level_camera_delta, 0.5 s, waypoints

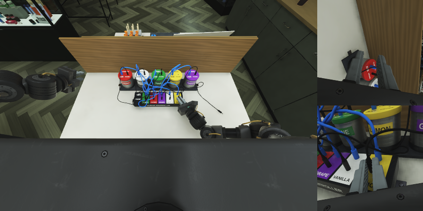R 144 636 383, -41 20 89, 91 -1 42, 9. L -420 435 403, 1 59 81, 41 -74 54, 25. Base. Head 0 63. Camera 705, 0 89 46, 100 0 0

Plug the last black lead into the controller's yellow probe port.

R500512500497499498491 L500499501500501499500 B500500500
